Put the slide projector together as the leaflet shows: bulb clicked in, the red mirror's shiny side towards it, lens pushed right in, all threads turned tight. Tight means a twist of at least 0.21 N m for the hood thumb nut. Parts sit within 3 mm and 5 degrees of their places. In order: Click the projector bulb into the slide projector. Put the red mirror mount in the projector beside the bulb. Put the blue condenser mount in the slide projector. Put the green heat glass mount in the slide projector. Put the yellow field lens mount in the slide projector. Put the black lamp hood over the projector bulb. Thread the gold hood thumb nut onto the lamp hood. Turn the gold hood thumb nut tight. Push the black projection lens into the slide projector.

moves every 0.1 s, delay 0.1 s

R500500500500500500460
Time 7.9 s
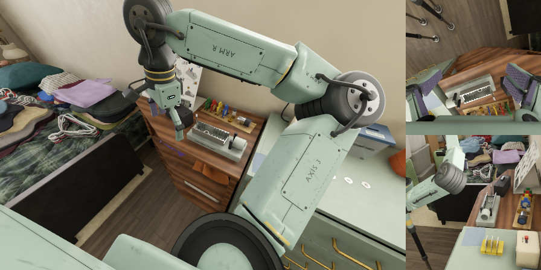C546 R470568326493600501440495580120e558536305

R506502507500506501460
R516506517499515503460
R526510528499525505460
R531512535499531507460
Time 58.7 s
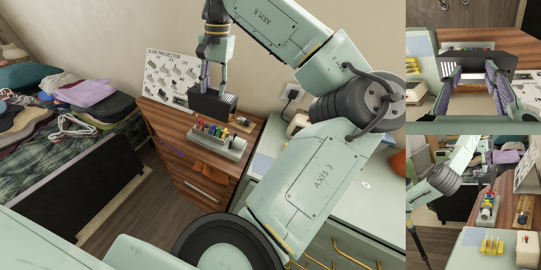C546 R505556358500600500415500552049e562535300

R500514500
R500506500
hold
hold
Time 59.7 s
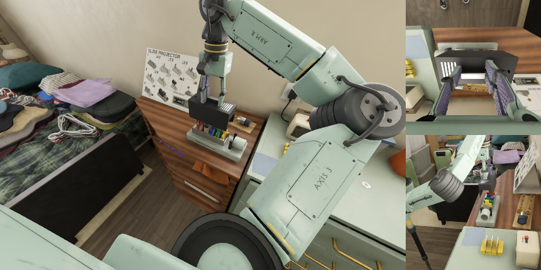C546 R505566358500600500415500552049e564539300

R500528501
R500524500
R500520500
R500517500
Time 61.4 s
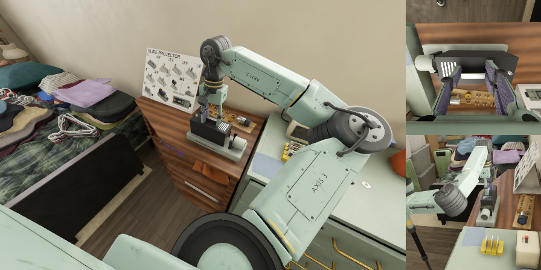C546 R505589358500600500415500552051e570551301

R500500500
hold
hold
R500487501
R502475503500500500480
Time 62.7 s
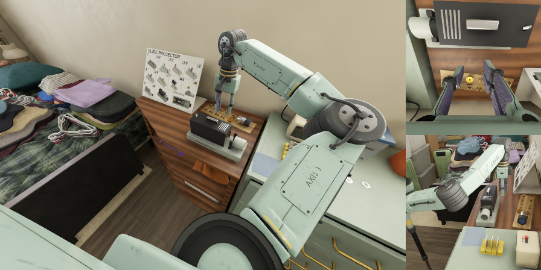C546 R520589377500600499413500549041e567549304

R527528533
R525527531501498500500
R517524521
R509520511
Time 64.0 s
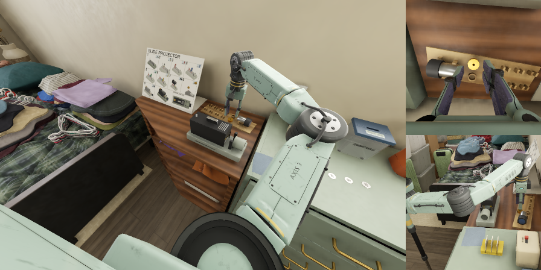C546 R533606394500600500411500547041e564559310

R500526501
R499522501
R499513500
hold
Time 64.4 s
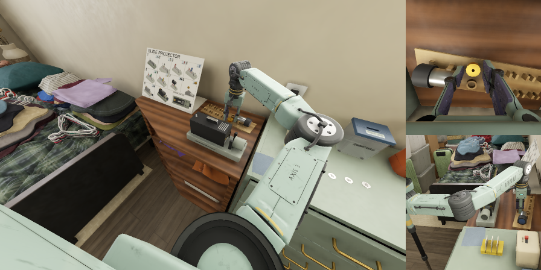C546 R533616394500600500412500547041e565563310

hold
R500499500500500500460
hold
hold
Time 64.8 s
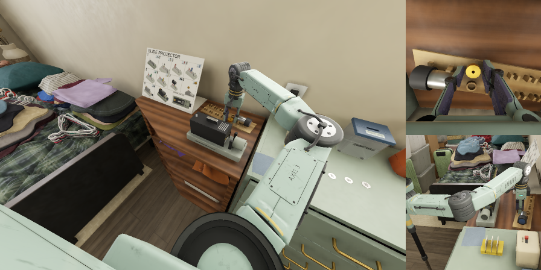C546 R533616394500600500412500547037e565564310

hold
hold
hold
hold
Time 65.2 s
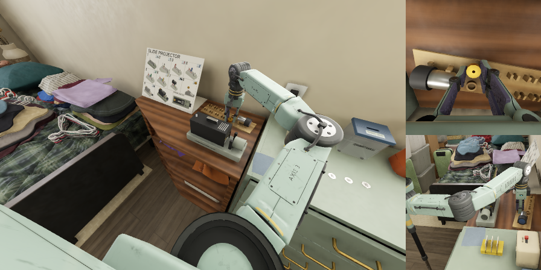C546 R533616394500600500412500547028e565564310

hold
hold
hold
R499486500500499500500
R497471498500498500500
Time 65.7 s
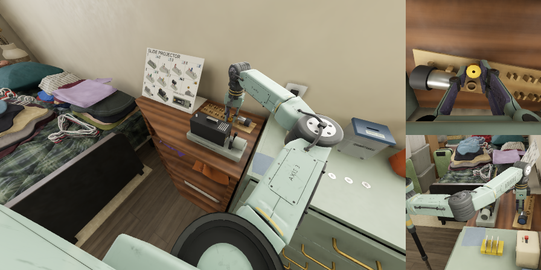C546 R533616394500600500411500546027e565564310

R490460494500494500500
R483460491500489500500
R475464487500484500500
R471471484500481500500
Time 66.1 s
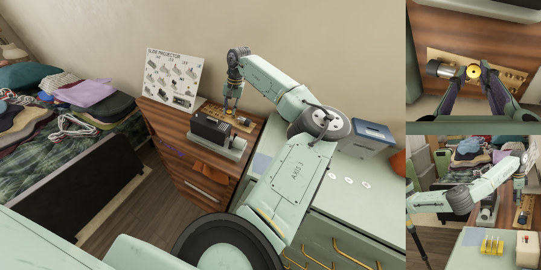C546 R528600392500600500407500536027e564557310

R469476483500480500500
R469478483499480500500
R469478483499480500500
R470479483499480500500
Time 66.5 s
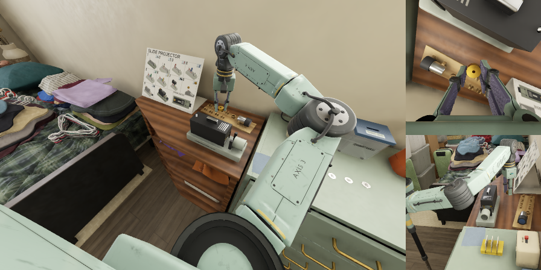C546 R514589384500600500400500504027e561551310

R469479483500480500500
R468479483500480500500
R469478483499480500500
R469479483499480500500
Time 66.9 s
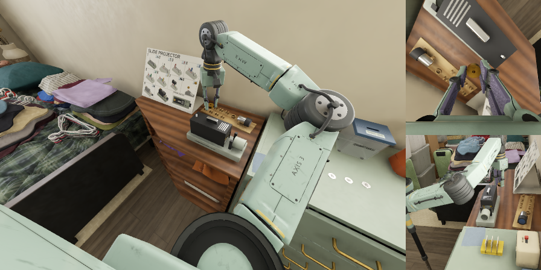C546 R503581377500600501402501479027e559548311

R470487483500480500500
R472497484500481501500
R480510489499487501500
R489519495499493500500
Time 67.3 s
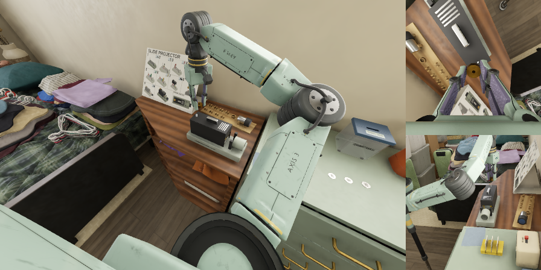C546 R490577370500600500412500453027e555546314

R496517498
R498508499
hold
R500501500
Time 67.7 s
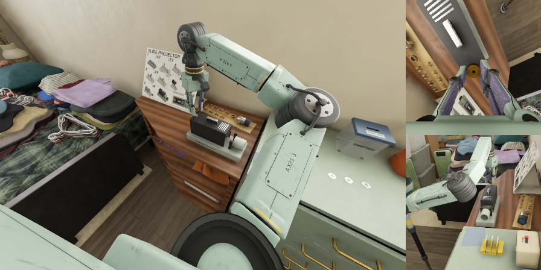C546 R489583370500600500413500450027e555549315

hold
hold
hold
R500501500
R501503501
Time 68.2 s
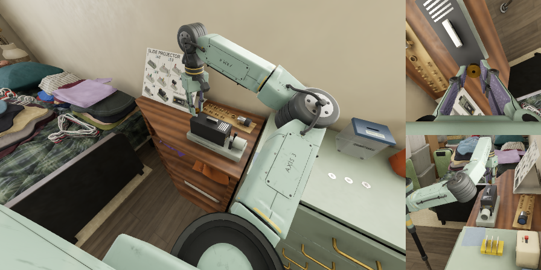C546 R489583370500600500413500450027e555549315

R501506501
R500508500
R500508499
R500507500
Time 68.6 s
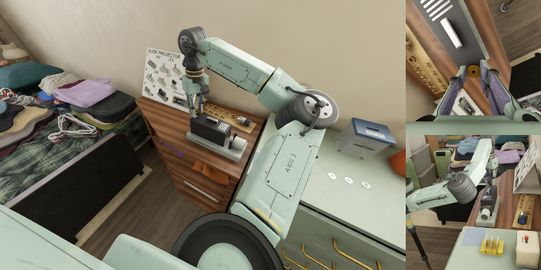C546 R489586370501600500413500450027e555550315

R500504500
hold
hold
R500501499500522500500
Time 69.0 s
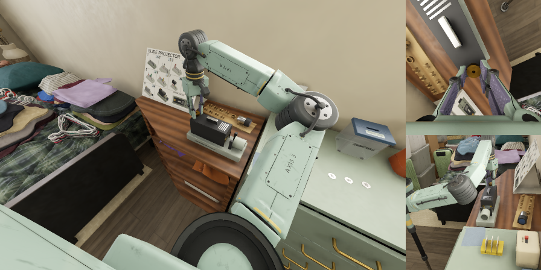C546 R489587370500600500413500450027e556551315

R500501499500544500500
R500501499500555500500
R500501499500556500500
R500501499500556500500
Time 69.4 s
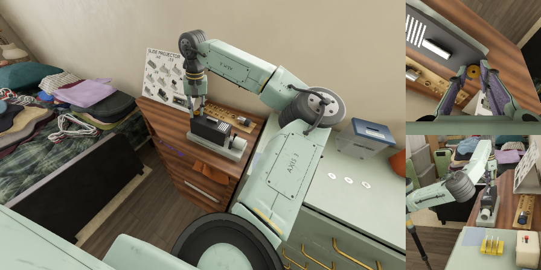C546 R489587370500600500400500507027e556547313

R500501499500556500500
R500501499500555500500
R499501499500556500500e499493497
R499501499500556500500
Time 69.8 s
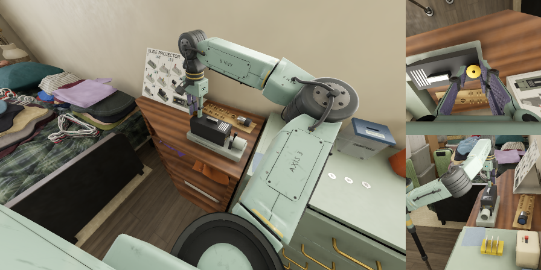C546 R489587370500600500435500576027e555541311

R499501500500555500500e500500500
R499501500500556500500e501502501
R499501500500556501500e501500500
R499501500500556500500e501501500
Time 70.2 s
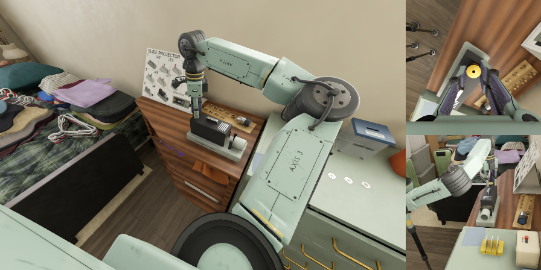C546 R489587369500600500509500600027e555541311

R499501500500556500500
R499501500500556500500e500503501
R499501500500555500500
R499501501500555500500e500502501
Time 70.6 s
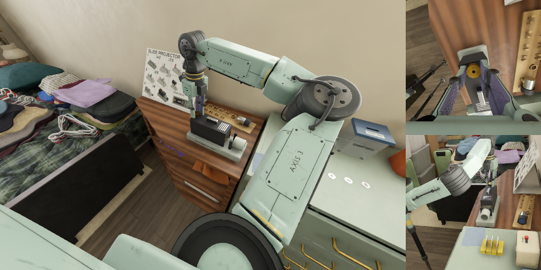C546 R489587370500600500578500563027e555540310

R500501501500556500500e501501500
R500501501500557500500e501505502
R500501501500556500500e500502501
R500501501500556500500e500499499
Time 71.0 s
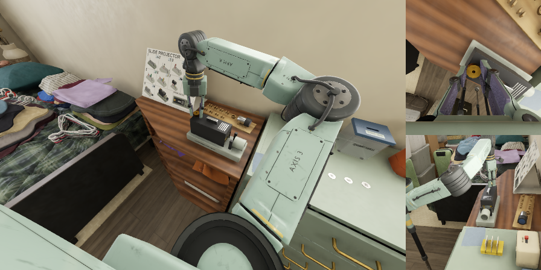C546 R488587370500600500599500488027e555540311

R500500501500555500500e501501500
R500500501500555500500
R500500501500556500500e501503501
R501500500500556500500e500501500
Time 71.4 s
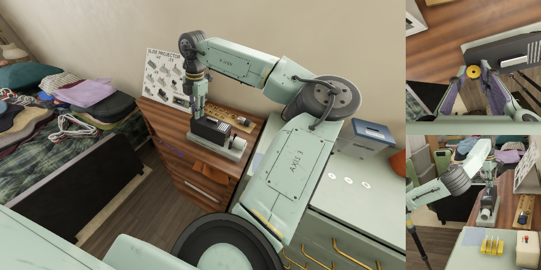C546 R488587370500600500552500415027e555541310

R501500500500555500500
R501500500500556500500e500496498
R501500500500553500500e500499500
R501500500500534500500
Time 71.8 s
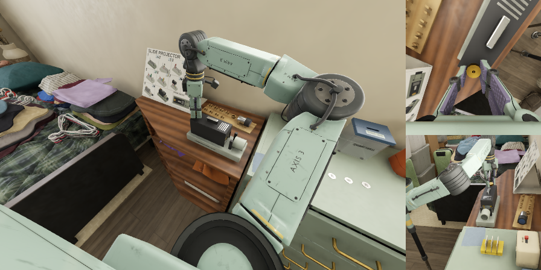C546 R489587370500600500487500401027e555539310

hold
hold
hold
R500500500500500500511
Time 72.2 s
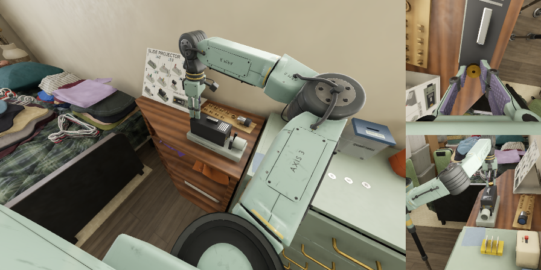C546 R489587370500600500466500406027e555539309

hold
hold
hold
R500500500500487500500
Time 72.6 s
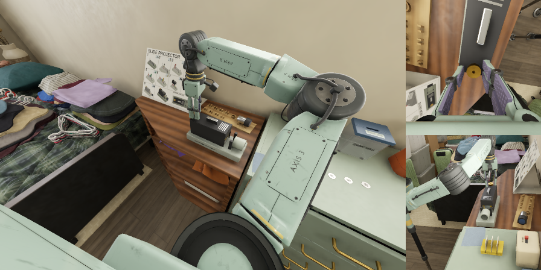C546 R489587370500600500466500406038e555539309

R500500499500466500500
R500500499500449500500
R499500500500443500500e502519509
R499500500500442500500
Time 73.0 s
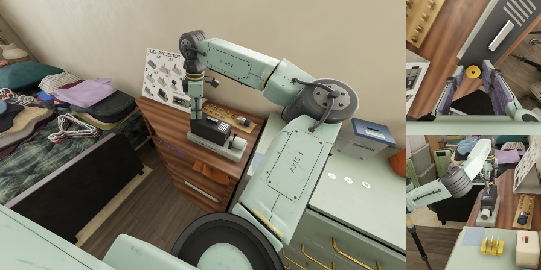C546 R489587370500600500517500401038e556542311

R500501500500443499500
R500500500501443499500
R500500500500443500500e500506502
R500500500500442500500e500501500
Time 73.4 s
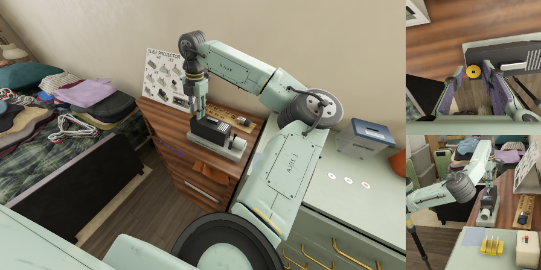C546 R488587370500600500584500446038e556549314

R500500500500443500500
R500500500500442500500e500499500
R500501500500444500500
R500500500500443500500e500500500
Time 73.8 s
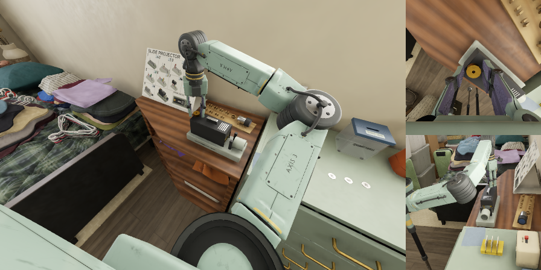C546 R489587370500600500597500525038e556550314

R500500500500443500500e500496498
R500500500500442500500
R500500500500442500500e500500500
R500500500500443500500e500499500
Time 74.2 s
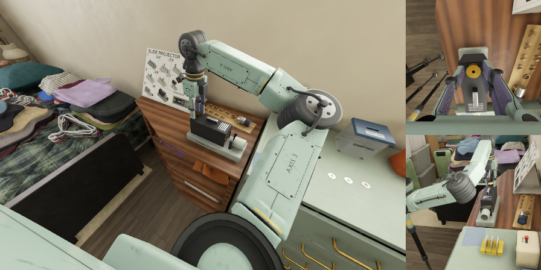C546 R488587370500600500548500588038e556549314

R501500500500442500500
R500500500500443500500e500498499
R500500500500443500500
R500499500500442500500e499498500
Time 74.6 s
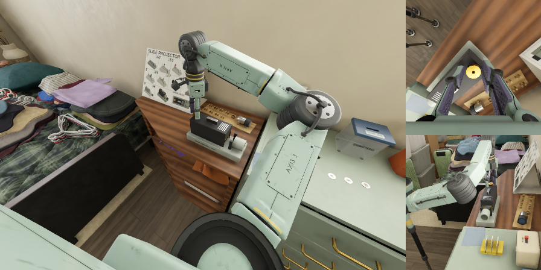C546 R488588370500600500469500595038e556550314

R500500500500442500500e500498499
R500500500500443500500
R500500500500443500500e500498499
R500500501500442500500e500498499
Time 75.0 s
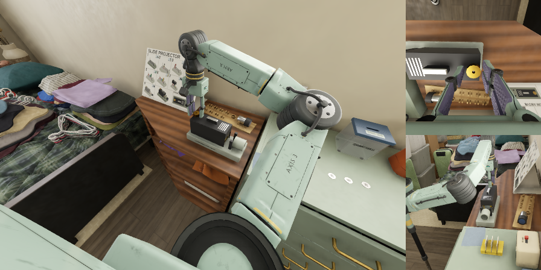C546 R489587370500600500409500542038e556550314

R500500500500442500500
R500500500500443500500
R500501500500444500500e500500500
R500500500500455500500
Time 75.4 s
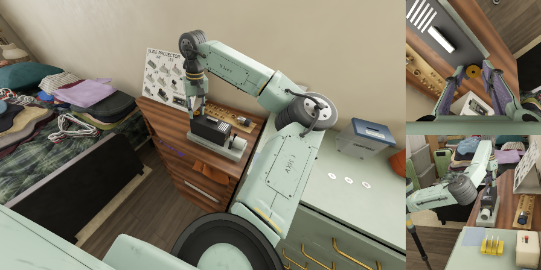C546 R489587370500600500408500461038e556551315

R500499500501477500500
hold
hold
R500500500500501500462
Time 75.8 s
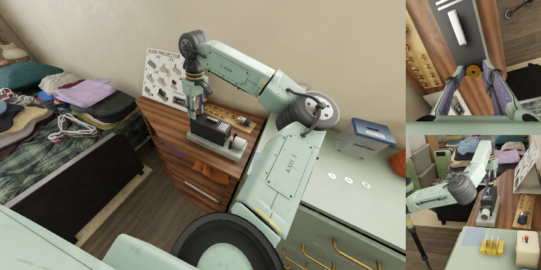C546 R489587370500600500424500435038e556551315

hold
R500500500
hold
hold
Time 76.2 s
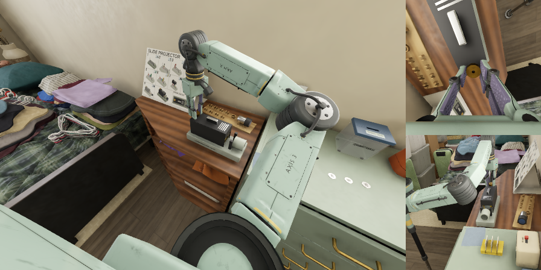C546 R489587370500600500424500435028e556551315

hold
hold
hold
R500500500500512500500
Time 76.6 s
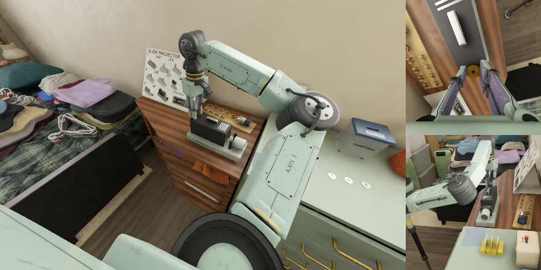C546 R489587370500600500424500435027e556551315

R500500500500534500500e499487496
R500500500500551500500
R500500500500558500500
R500500500499558500500
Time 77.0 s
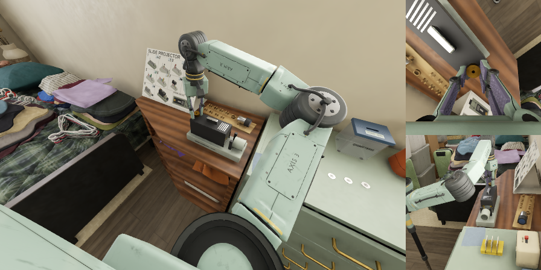C546 R489588370500600500400500492027e556546312

R500500500499557500500
R500500500500558500500e498488495
R500500500500557500500e500495497
R500500500500558500500
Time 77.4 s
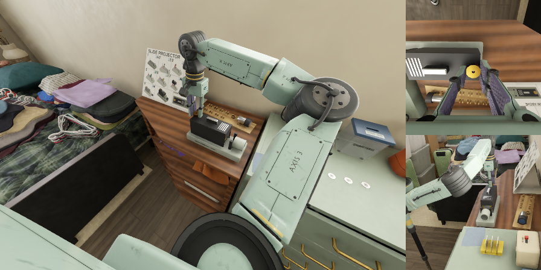C546 R489588370500600500420500560027e555541311

R500500500500558500500e500501500
R500500500500559500500e501502500
R500500500500557500500e501505502
R500500500500558500500
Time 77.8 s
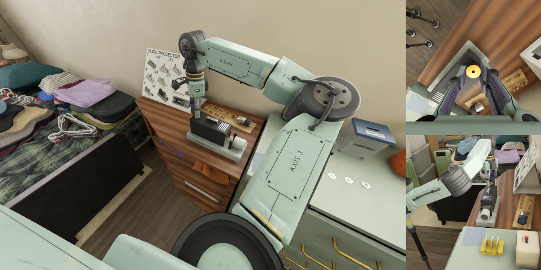C546 R489587370500600500491500600027e555541310

R499500500500558500500e500501501
R499500500500558500500e500500500
R500500500500558500500e500500500
R500500500500557500500e500500500
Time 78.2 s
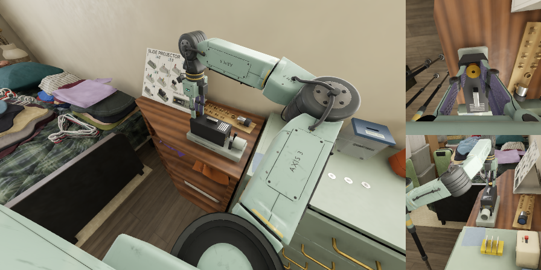C546 R489588370500600500567500574027e555541310

R500500500500558500500e500501501
R500500500500558500500e500502501
R500500500500559500500
R500500500500559500500e500501500
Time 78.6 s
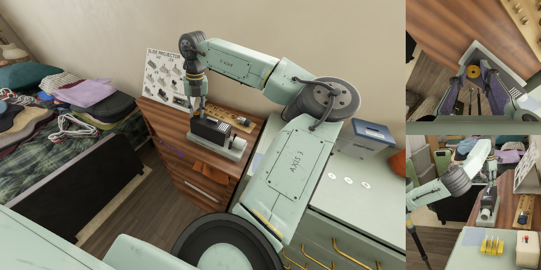C546 R489588370500600500600500501027e555541310

R500500500500559500500e500500500
R500500500500557500500e500505503
R500500500500558500500
R500500500500557500500e500501501
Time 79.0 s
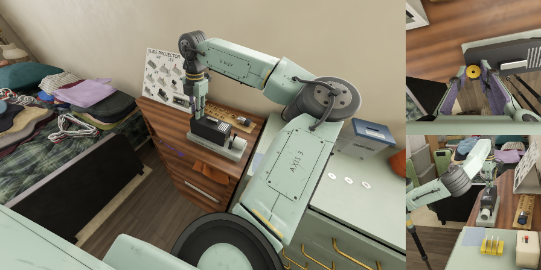C546 R489588370500600500568500427027e555541310

R500500500500559500500e500499500
R500500500500559500500
R500500500500557500500
R500500500500545500500
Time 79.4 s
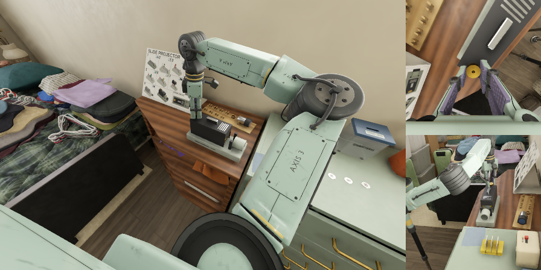C546 R488588370500600500491500400027e555539310

R500500500500523500500
hold
hold
R500500500500500500511
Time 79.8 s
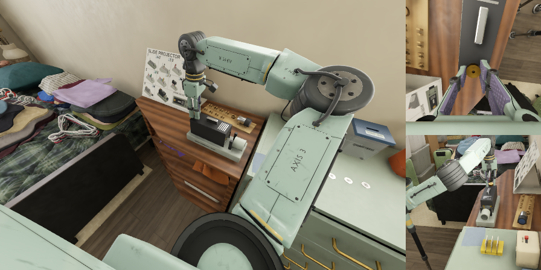C546 R488588370500600500461500408027e554535308

hold
hold
hold
R500500500500496500500
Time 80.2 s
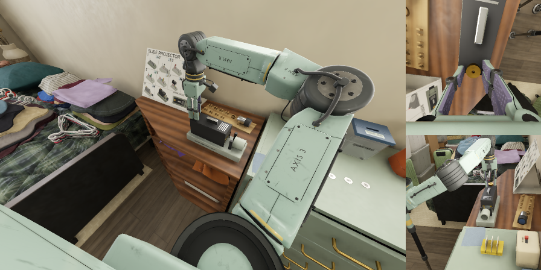C546 R489588370500600500461500408038e554535308

R500500500500477500500e503511504
R500500500500456500500
R500500500500445500500
R500500500500442500500
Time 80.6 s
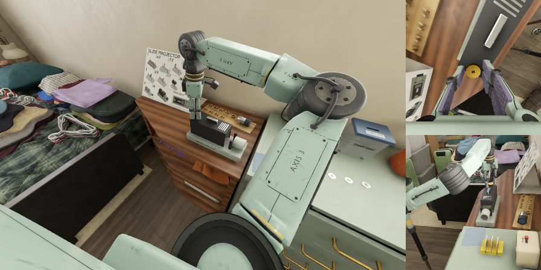C546 R489587370500600500502500400038e555538309

R500500500500443500500
R500500500500443500500
R500500500500443500500e501518508
R500500500500443500500
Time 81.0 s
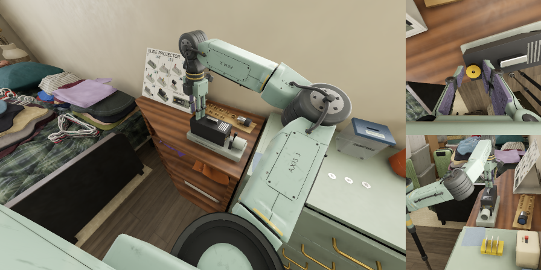C546 R489587370500600500581500441038e556547313

R500501500500442500500e500508504
R500500500500443500500e500500500
R500500500500442500500
R500500500500444500500e500498499
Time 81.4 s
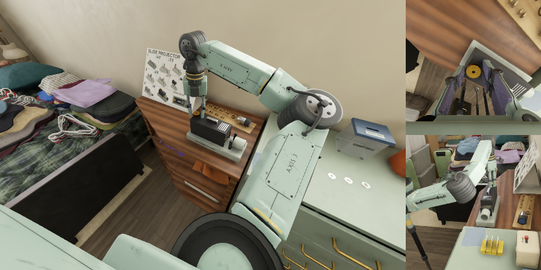C546 R489588370500600500600500509038e556549314

R500501500500443500500
R500500500501443500500e501502500
R500500500500442500500e500498499
R500500500500443500500
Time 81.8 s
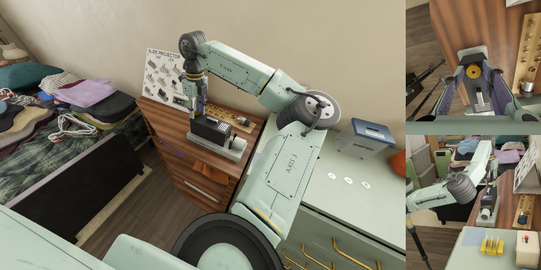C546 R488588370500600500561500580038e556550314

R500499500500443500500e500498499
R500500500500441500500e500498499
R501500500500443500500
R500500500500444500500e500500500
